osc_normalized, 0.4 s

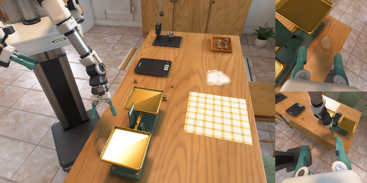R 369 -45 358, 23 73 -64, 96 -6 28, 72. L 540 134 133, 62 -19 -76, -40 -91 -9, 72. Camera 1091 38 719, -68 32 -66, 47 88 -6

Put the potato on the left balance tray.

[0.000, 0.000, 0.000, 0.000, 0.000, 0.000, -1.00, 0.088, -0.139, -0.276, 0.048, 0.020, -0.087, -1.00]
